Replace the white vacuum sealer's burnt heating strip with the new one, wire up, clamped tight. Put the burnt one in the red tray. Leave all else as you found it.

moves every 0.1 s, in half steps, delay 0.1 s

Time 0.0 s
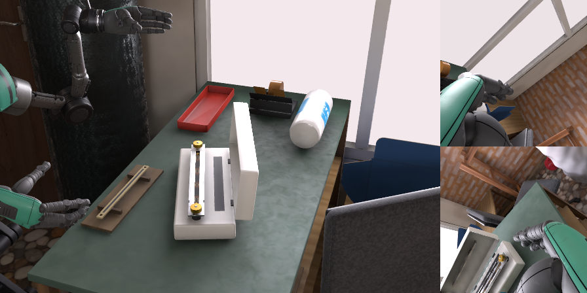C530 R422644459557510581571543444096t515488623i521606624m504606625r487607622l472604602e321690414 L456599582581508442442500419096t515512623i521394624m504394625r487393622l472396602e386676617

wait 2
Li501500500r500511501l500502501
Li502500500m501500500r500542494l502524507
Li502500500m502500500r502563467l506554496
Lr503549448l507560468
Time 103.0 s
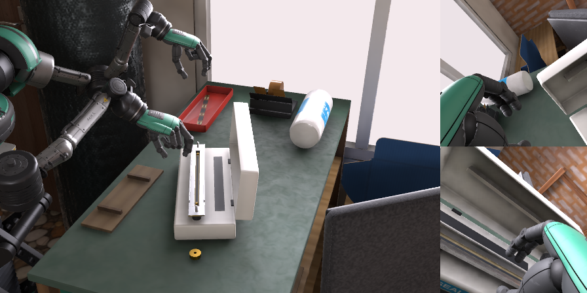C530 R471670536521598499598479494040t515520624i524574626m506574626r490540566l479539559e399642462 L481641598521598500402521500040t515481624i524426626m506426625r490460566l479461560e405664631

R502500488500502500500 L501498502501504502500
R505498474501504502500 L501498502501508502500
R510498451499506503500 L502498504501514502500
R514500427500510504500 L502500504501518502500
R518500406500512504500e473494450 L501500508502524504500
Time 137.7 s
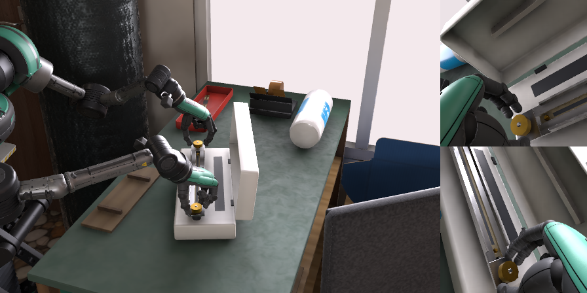C530 R485687500500600499568501574031t515524625i524569625m507569625r490540566l479539559e393642451 L483687580500600499402500480030t516475625i524431625m506430626r490460566l479461560e400677624

R499502503502464499500t500505500i500495500m500495500 Lt500500499i500505500m500506500
R498498501500494500500t500500499i500495500m500495500 Li500505500m500506500
R498498501500504500500t500499500i499500500m500495500 L498500501501504502500i500505500m500506500
R500500500500506500500t500506499i499498499m500499499 L499500498501506502500i500500499m500506500
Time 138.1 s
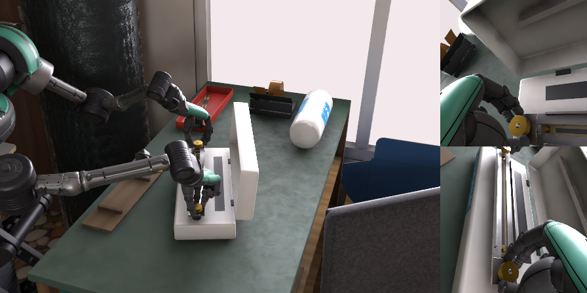C530 R485688501500600500540500591023t515527625i524564626m506563626r490540566l479539559e397643459 L484687579501600500414500449023t515475624i524436626m506437626r490460566l479461560e403676617

R500500500500506500500t501513497i499496499m500497498r500500498l500500499 L497500499501506502500t500497500i499503499m500502499
R499500498498528501500t501516496i499494498m500496497r500500497l500500497e485494469 L497500499500528500500t500490498i499506498m500503497r500500498l500500498
R498500501498564501500r500500497l501500497 L498500501500564500500t501484496i499510498m500506496r500500497
R498498501499588498500t502515496i499493498m499495498r500500497 L499498503500590500500m500507496r500500497l501500497
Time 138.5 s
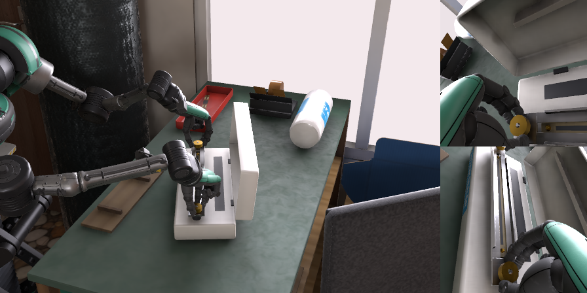C530 R485688500499600500549500587020t515528624i523563625m507562625r490540564l479539558e396642457 L484687579500600500410500457021t515474624i524436625m506439626r490460566l479461559e402677619

R498498501499596498500t503516496m499494498r500500497l501501498 L499498503498596501500i498510497r500500497
R498498501500596500500t504517495i499492498m499493498r500500497l500500498 L499498503498596501500t501486496i498511496m499508497r500500497l501499497
R498498501500598500500t504517495i499491497r500500497l500500498 L499498503497598499500m499507497r500500497
R500500500500602500500m500493497r500500497l500500498 L499498503497602499500r500500497l500500498
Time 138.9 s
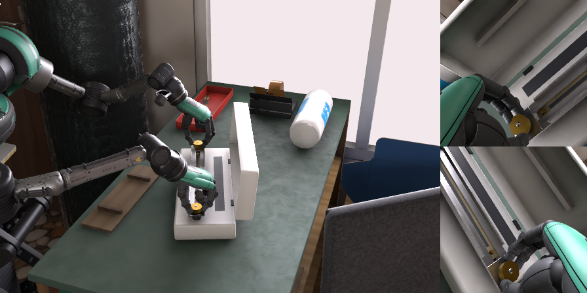C530 R485688500500600499591501541019t514529624i524564625m506562625r490540561l479540555e391639447 L484687579499600501402499520019t516472624i524436626m506440625r490460562l479461556e398676629

R499500503500608500500l500501498 L499498503498606501500r500500497l500500498
R499500503498612501500 L501496502498610501500
R500500500498614501500r499501499l500501498 L501498502498614501500i497512496r500499498l500499498
R500498500498616501500 L501498502497614499500
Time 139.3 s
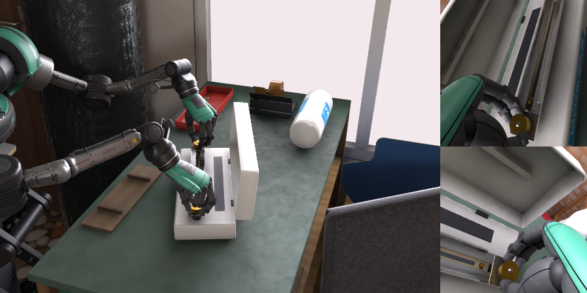C530 R485688500500600501595500469019t514529624i524563625m506562624r491540558l479540552e395638453 L484687579499600501441499581018t516471623i525436626m506440625r490460558l479460553e401670631

R498498501498616501500e543498610 L499498503498614501500
R498498501498614501500t504518495m500494498r500501499l500501499 L501496502500614500500t499487496r499499499l500499499
R498498501498584501500 L499496503500584500500
R498500501498542501500 L500496504500540500500
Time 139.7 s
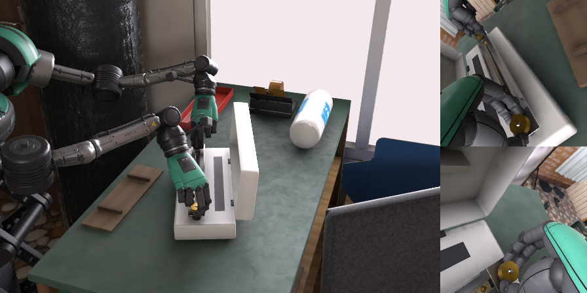C530 R485688500501600501545500410019t514529624i524563625m506562624r490541557l478541551e403638473 L484687579500600500517500599018t516471623i524435626m505440625r490459557l478459552e413657620

R498498501t506518495r500502499 Lt499487497i498513496m500507498r500498499
R498498501499502503500 L500496504
hold
hold
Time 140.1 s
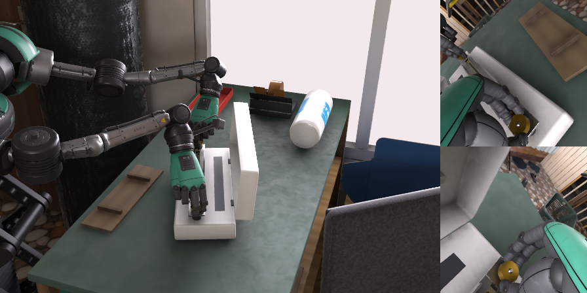C530 R485688500501600500528499404019t515529624i524563625m506562625r490543556l478542550e404638480 L484687579500600500534500594018t515471624i524436626m505439625r490457556l478458551e416653616

R498498501501502502500t504516495i498492498 L500498504500502500500t500489497i498512497
R498498501501504502500t502507498i499496499m500497499 L498498505500504500500t500495499i499505499m500503499
R498498501501506502500t500499500i501500500m500501500 L500498504503504501500t500501500i500500499m500499500
R498498501501506502500i500501500 L500498504503504501500t500501500i500499500
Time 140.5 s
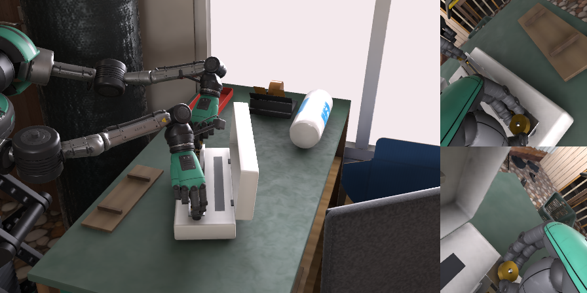C530 R485688500500600500526500404020t515528624i524564625m506562625r490543556l478542550e405638481 L484687579500600499535501594020t515471624i524435626m505439626r490457556l478458551e416652615

Rt500499500i500502500m500502500 L500498504501504502500t500502500i500499500m500499500
R498498501500498500500t500498500i500502500m500502500 L498498505500498500500t500503500i500499500m500498500
R500498500500462500500t500496500i500504500m500504500 L499498503502462499500t500504500i500497499m500497499
R500498500500420500500t500495500i500506500m500507500r500498504l500498504e480498404 L499498503503420501500t500506500i499495499m500491499r500502503l500501504
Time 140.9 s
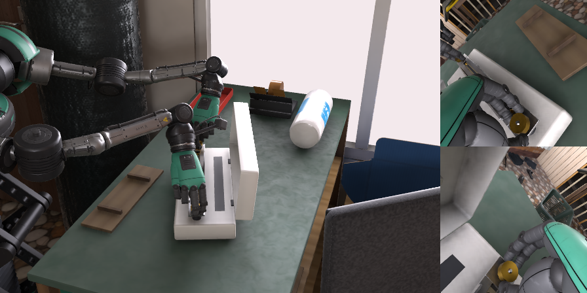C530 R485688500500600500525500403024t514526624i524566625m506564625r490543556l478542550e405638481 L484687579500600500536500593024t515473624i525432626m505436626r490457556l478458551e417652615

R499500498501394502500r500499504l500499503 L496498502501392502500t500504500i499495499m501490499r500501503l500501503
R497498499503386501500m500504500r500498507l501498505 L496498500500384500500i499498500m501495500r500502506l501502506
R500498500503382501500t501500500r500499504l500499503e455498402 L496498500500382500500m501500500r500501504l500501503
R500498500502380499500r500500503 L497498499500382500500i500501500r500500502l500500503
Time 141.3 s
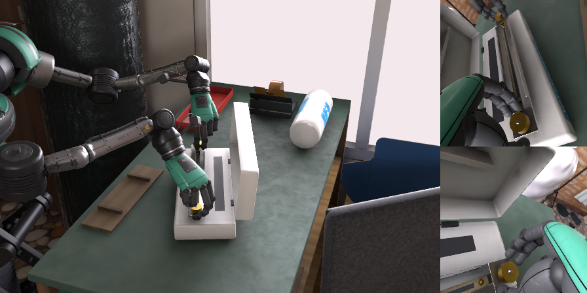C530 R485687500499600500579500438035t514521624i524571625m506571625r490541560l478540554e399638461 L484687580500600501471499596037t515478624i524427625m506426625r490458560l478460555e406666629

R502498499502384499500r500500502l500500502 L499498498499386498500i500501500r500500502l500500502
R502500499502392499500r500500502e473502459 L499498498499392498500
R502498499504398498500r500500502l501500502 L499500498500398500500r500500502
R502496499504402498500r500500502 L499500498500402500500r500500502l501500501
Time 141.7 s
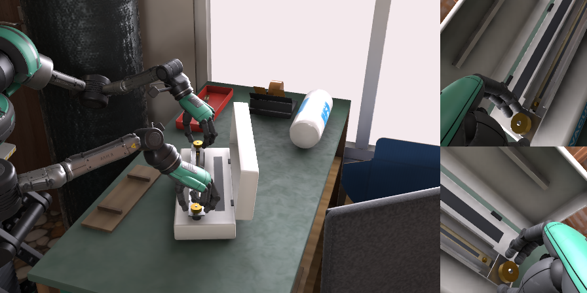C530 R485688500499600499599501514035t515522624i524572625m506571625r490541564l478539557e392638448 L484687580500600500411500546036t515479624i524428625m506428625r490459563l478461558e398672634

R502500499503404501500t500503500i499498500m500498500l501500502 L499500498500404500500t500498500i500502500m500502500r500501502
R501500502503402501500t500505500i499495500m500496500 L498500496501404502500t500496500i500505500m500505500
R503500501502402499500t500505500m500496500 L499502498501402502500
R501500502502426499500t500505500i500495500m500496500 L499502498501426502500t500497500i500505500m500505500
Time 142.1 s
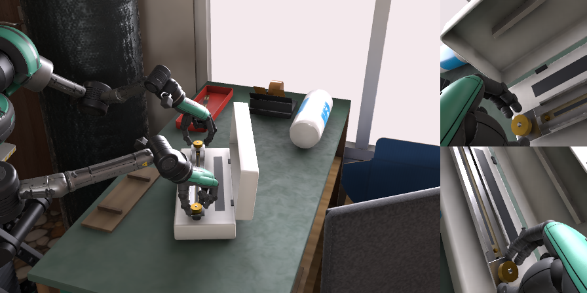C530 R485687500499600499567501574031t515524624i523569625m506570625r490541566l479539559e393641451 L483687580501600499402500479031t515477624i524430625m506430625r490460566l479461559e400675626

R499500503502464499500t500504500i500496500m500496500 L499502498t500497500i500505500m500505500
R498500501499494498500t500499500i500495500m500496500 Lt500500501i500505500m500505500
R498500501499504498500i500495500m500496500 L498500501503504501500t500502500i500505500m500505500
R500500500500506500500i500501500m500496500 L499500498501506502500i500501500m500505500
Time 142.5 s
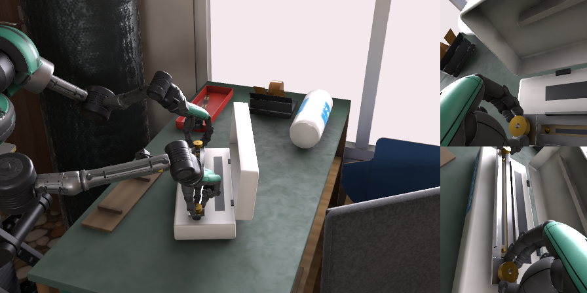C530 R485688501500600500540500592023t515526625i523564626m506564625r490541566l479539560e398642459 L484687579501600499414500449023t515475624i524436625m506437625r490460566l479461559e403675618

R500500500500506500500i500501500m500495500e497494493 L499500498501506502500m500505500
R499500498500528500500t500506499i500496499m500499499e486494471 L497500499500528500500t500496499i500503499m500501499
R499500498498564501500t501512497i499493498m500498498r500500497l500500498 L498500501500564500500t501489498i499507498m500503498r500500498l500500499
R497500499498590501500t501511498m500499499 L496498502500590500500t501483496i499509497m499506496r500500497l500500497
